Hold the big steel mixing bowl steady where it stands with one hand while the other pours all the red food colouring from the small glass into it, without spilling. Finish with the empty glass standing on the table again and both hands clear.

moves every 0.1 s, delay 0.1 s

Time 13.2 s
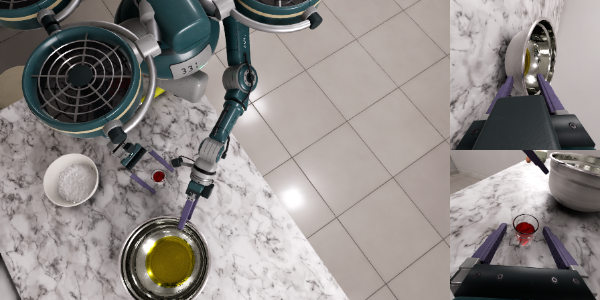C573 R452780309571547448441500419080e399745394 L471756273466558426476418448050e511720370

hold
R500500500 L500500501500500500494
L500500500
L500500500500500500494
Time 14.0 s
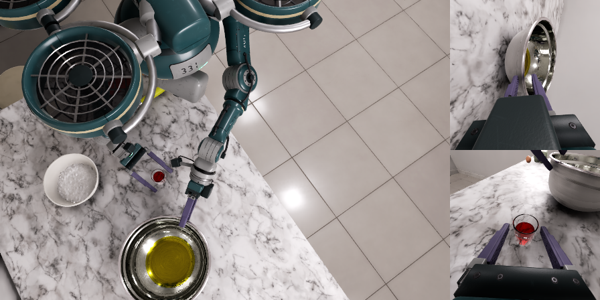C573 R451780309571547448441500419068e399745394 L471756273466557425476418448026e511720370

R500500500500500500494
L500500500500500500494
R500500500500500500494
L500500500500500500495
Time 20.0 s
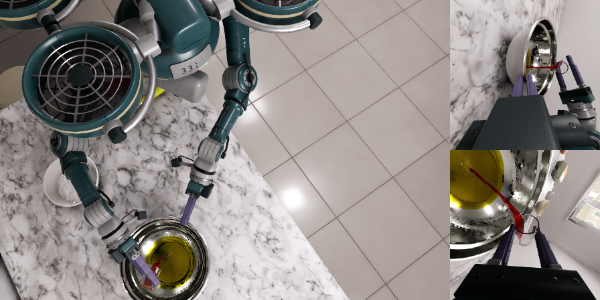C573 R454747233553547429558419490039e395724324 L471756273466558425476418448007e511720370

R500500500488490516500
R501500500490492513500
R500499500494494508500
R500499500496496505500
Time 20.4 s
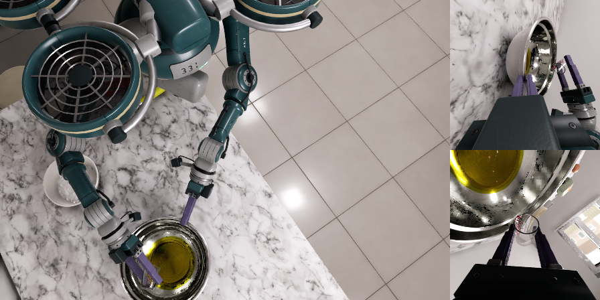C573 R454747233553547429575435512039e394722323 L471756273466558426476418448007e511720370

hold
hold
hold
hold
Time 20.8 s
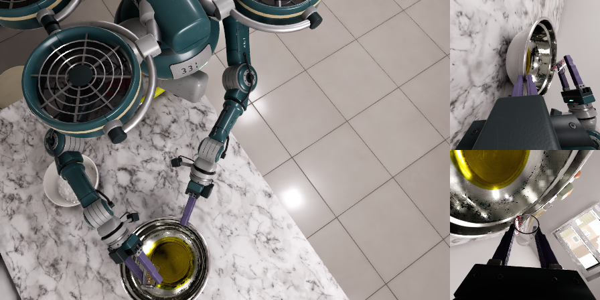C573 R454747233553547429577439517039e394721323 L471756273466558425476418448007e511720370

hold
hold
hold
hold
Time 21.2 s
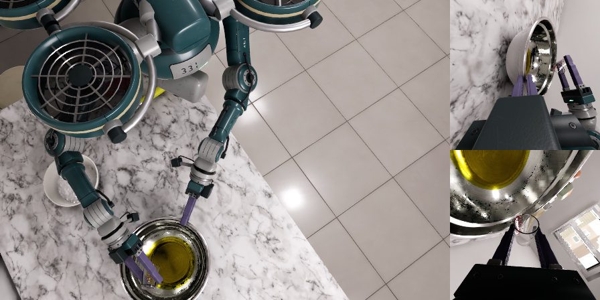C573 R454747233553547429577439517039e394721323 L471756273466558425476418448007e511720370

R500500500506505492500
R500500500513511483500
R500500500520518473500
R500500499525523466500
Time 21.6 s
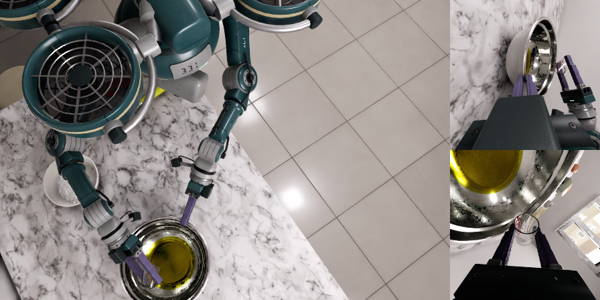C573 R454747233553547430571429506039e394722323 L471756273466558425476418448007e511720370

R500500500528526462500e511516504
R500500500529526461500
R500500500528525462500
R500500499527524464500
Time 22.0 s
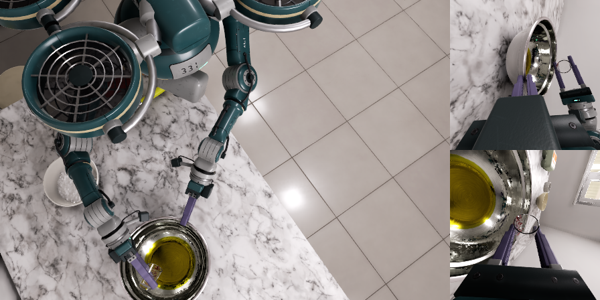C573 R454747233553547429523412459039e398728325 L471756273466558425476418448007e511720370

R500500499524522468500
R500499501520519472500
R498496510516514478500
R496493520512510483500
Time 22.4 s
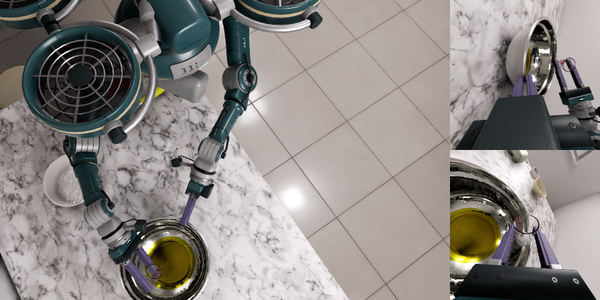C573 R454747233553547429468434432039e402732326 L471756273466558425476418448007e511720370

R493493525511507486500
R493494525511507485500e491510516
R492494524512506485500e492510516
R491495525512506485500
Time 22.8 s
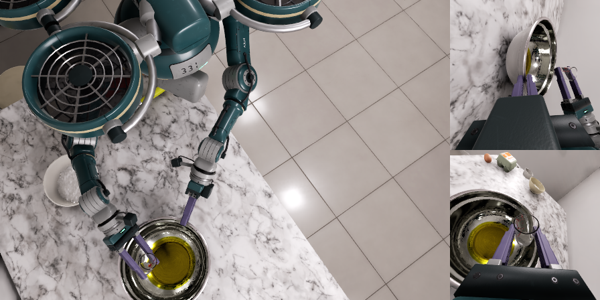C573 R452744242554547430447455428039e398735332 L471756273466558425476418448007e511720370

R491496528513505485500
R492498533513505485500
R493499542513504486500
R495502551512502487500
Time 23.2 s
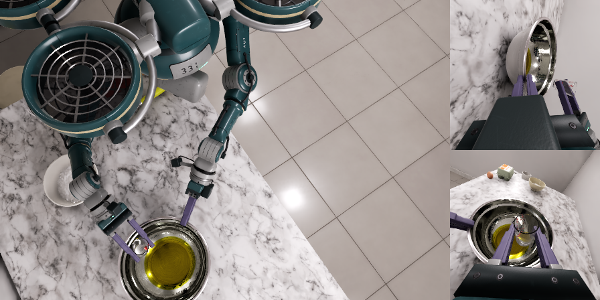C573 R448743254559547434434481428039e394739339 L471756273466558425476418448007e511720370

R498507556509499491500
R501513557505497495500e496514548
R503519555502495498500e500512552
R505526553501495500500e502507557
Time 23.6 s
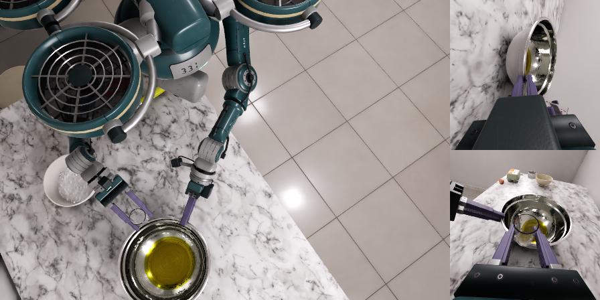C573 R446745275564547439431499427039e391745356 L471756273466558425476418448007e511720370

R506532549500495500500e504502558
R508537546500495500500e507497557
R508542541500495500500e509494551
R508543535500495500500
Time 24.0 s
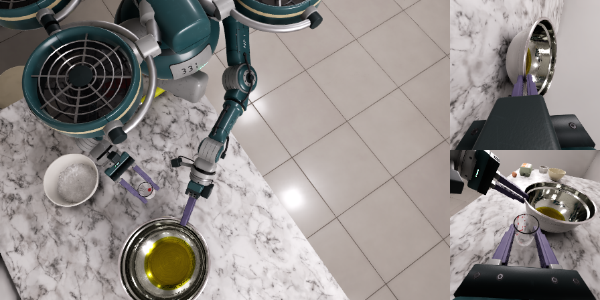C573 R448757295568547443436500423039e393747380 L471756273466558425476418448007e511721370

R506541527
R504534519500498500500
R503525512500498501500
R502519507
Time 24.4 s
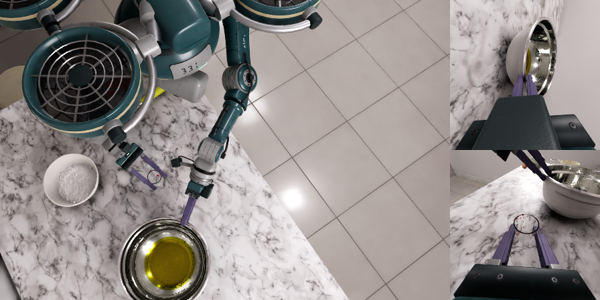C573 R451773307570546446439500421039e396744393 L471756273466557425476418448007e511720370

R501512503501499500500
R501508502
R501505501
R500504501
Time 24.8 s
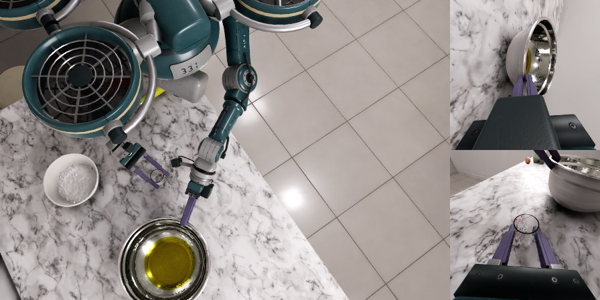C573 R451779309571547447440500420039e396744394 L471756273466557425476418448007e511720370

R500502500
hold
hold
R500501500500500500524 L500500500500500500524
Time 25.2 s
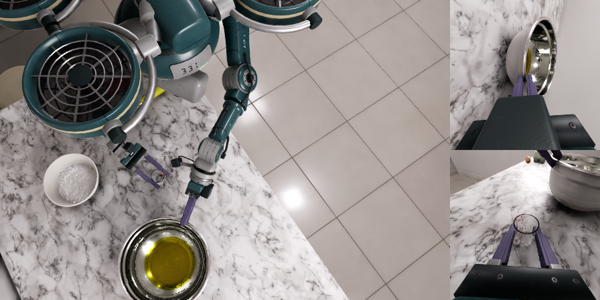C573 R451780309571547447440500420039e396744394 L471756273466557425476418448007e511720370

hold
hold
hold
hold
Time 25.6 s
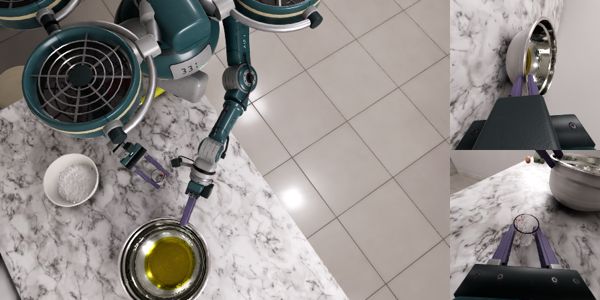C573 R451780309571547447440500420044e396744394 L471756273466557425476418448016e511721370

hold
hold
hold
R499499500500500500512 L500499501500500500512
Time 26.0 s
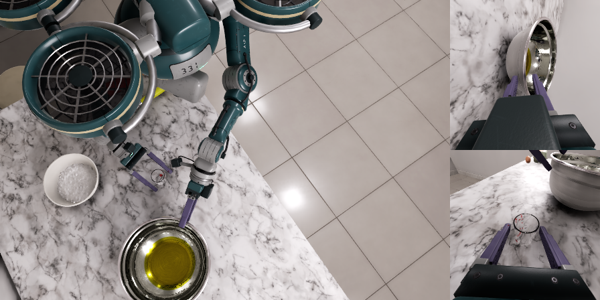C573 R451780309571547447440500420063e396744394 L471756273466557425476418448031e511720370

R498497501 L501498503
R496492503500500500514 L503495507500500500524
R493485506 L506491513
R489475509500498499510 L510485521500500500524
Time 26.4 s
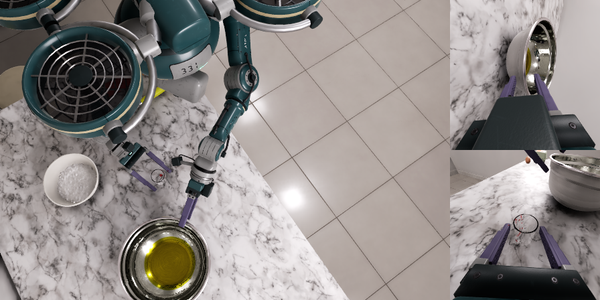C573 R451779309571547447440500420069e396743395 L472755274466557425476418448044e513721371

R486465511499496498500 L514480529
R488461511497493495500 L515477534500500501519
R493461509495490492500 L516476536e534504517
R497462507494488491500 L515478534
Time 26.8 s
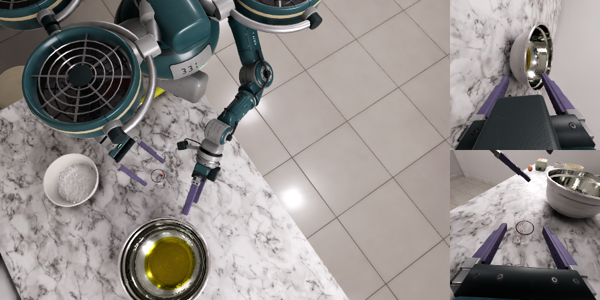C573 R446766313575544450444501417079e389737397 L477748285466557425476418448077e525726377

R499463504495489491500 L514481530
R499469503496492493500 L511485524
R500479501498495496500 L507490517
R500488501 L504495509
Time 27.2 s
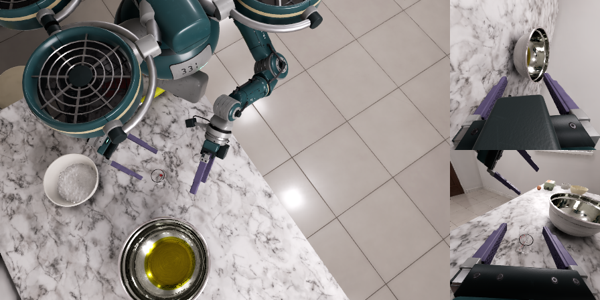C573 R444752316585533459457500410079e384734395 L482740298466557425477418448080e535726383

hold
hold
L500500500
hold
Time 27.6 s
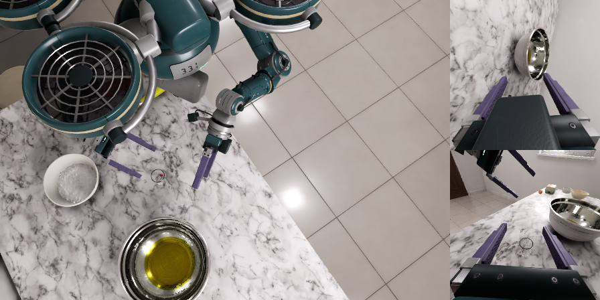C573 R444749316587531461459500409079e383733394 L483739300466557425477418448080e537726384

hold
hold
hold
hold
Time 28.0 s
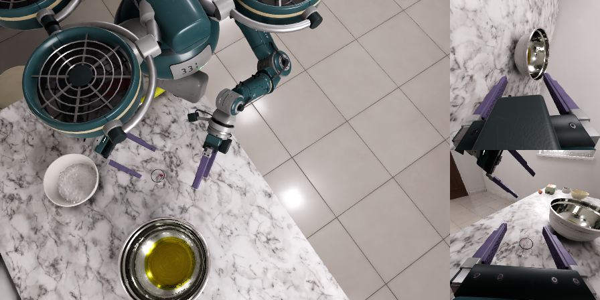C573 R444749316587531461459500409079e383734394 L483739300466557425477418448080e537726384

hold
hold
hold
hold
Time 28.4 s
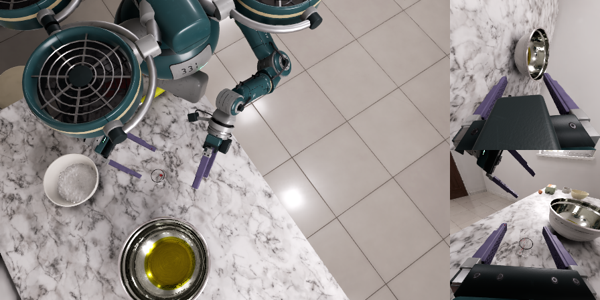C573 R444749316587531461459500409079e383734394 L484739300466557425477418448080e537726384

hold
hold
hold
hold
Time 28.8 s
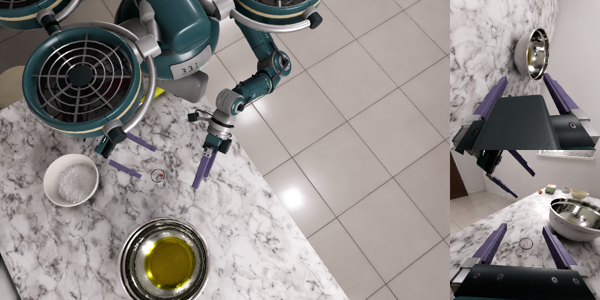C573 R444749316587531461459500409079e383734394 L483739300466557425477418448080e537726384

hold
